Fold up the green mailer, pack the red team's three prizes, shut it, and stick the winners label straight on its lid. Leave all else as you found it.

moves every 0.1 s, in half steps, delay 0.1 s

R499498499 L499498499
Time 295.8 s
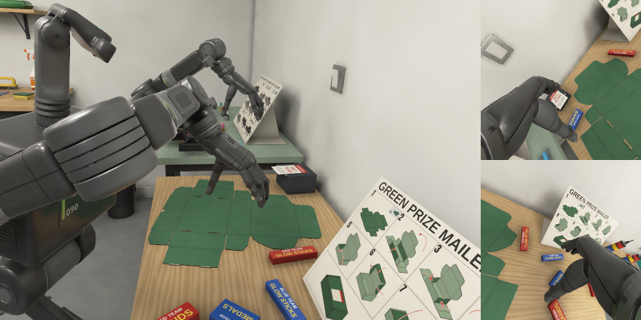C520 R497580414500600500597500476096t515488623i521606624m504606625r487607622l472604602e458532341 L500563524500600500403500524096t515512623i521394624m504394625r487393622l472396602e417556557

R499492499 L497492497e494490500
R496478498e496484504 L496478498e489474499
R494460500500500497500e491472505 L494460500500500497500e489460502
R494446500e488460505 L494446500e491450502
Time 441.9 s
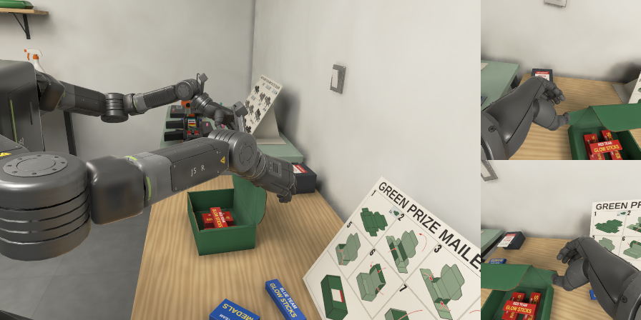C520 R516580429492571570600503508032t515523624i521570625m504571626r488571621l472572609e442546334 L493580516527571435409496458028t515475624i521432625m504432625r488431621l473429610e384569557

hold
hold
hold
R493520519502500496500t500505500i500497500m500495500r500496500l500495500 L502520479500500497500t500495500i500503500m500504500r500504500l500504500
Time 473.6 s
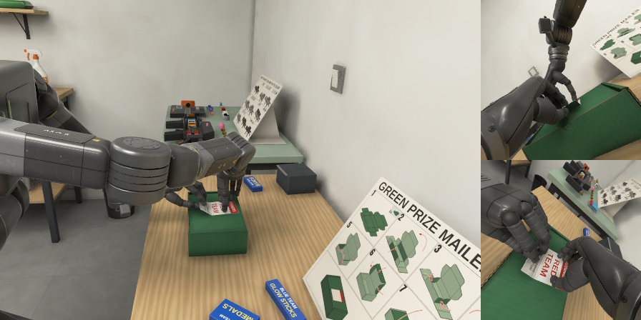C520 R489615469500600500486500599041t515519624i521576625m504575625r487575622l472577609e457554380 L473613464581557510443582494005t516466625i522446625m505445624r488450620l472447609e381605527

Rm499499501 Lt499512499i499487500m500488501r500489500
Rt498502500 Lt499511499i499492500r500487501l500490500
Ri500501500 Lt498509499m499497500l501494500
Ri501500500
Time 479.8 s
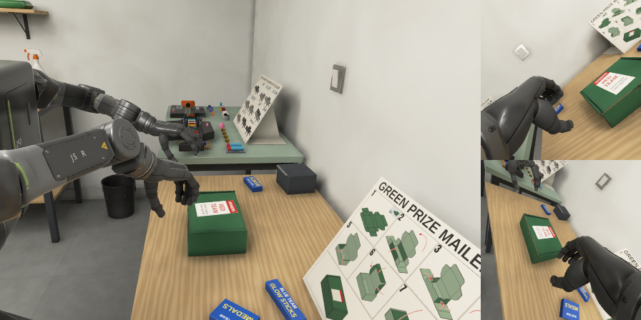C520 R463588414511598514559482578040t515519625i521574625m504575626r487575622l472577609e421539313 L456593504547588497412547506059t515491625i521416626m504416625r488415622l472413609e360563567

hold
hold
hold
R499498499 L497498500
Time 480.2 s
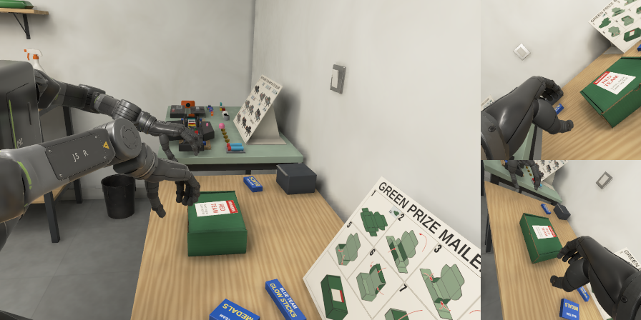C520 R463588414510598514559483579040t515519625i521574625m504575626r487575622l472577609e421539313 L457593504547588497412547506059t515491625i521416626m504416625r488415622l472413609e360563567

R500500497 L496498498
hold
R500500500 L500498500
hold
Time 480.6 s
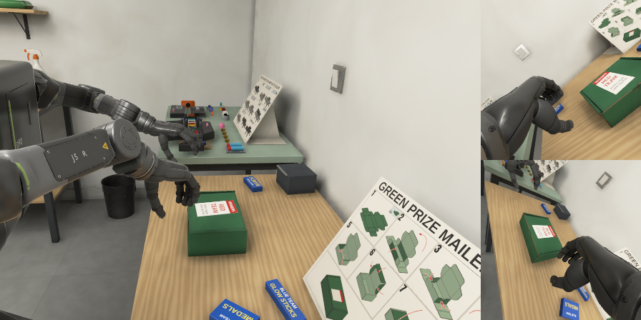C520 R463588414510598514559483579040t515519625i521574625m504575626r487575622l472577609e421539313 L456593504547588497412547506059t515491625i521416626m504416625r488415622l472413609e360563567

hold
hold
hold
hold
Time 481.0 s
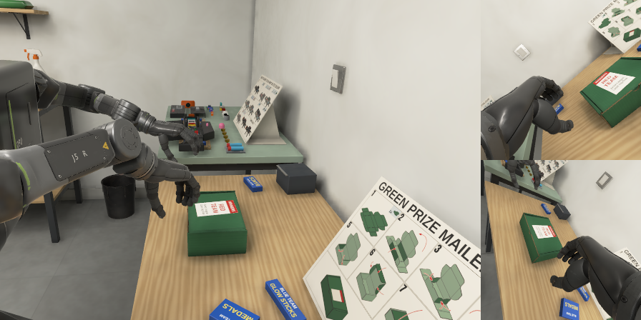C520 R463588414510598514559483579040t515519625i521574625m504575626r487575622l472577609e421539313 L456593504547588497412547506059t515491625i521416626m504416625r488415622l472413609e360563567

hold
hold
hold
hold
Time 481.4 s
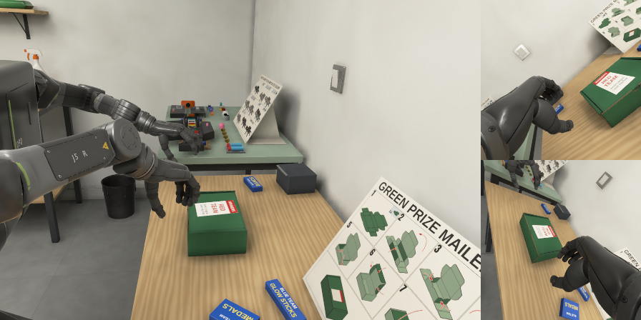C520 R463588414510598514559483579040t515519625i521574625m504575626r487575622l472577609e421539313 L456593504547588497412547506059t515491625i521416626m504416625r488415622l472413609e360563567

done
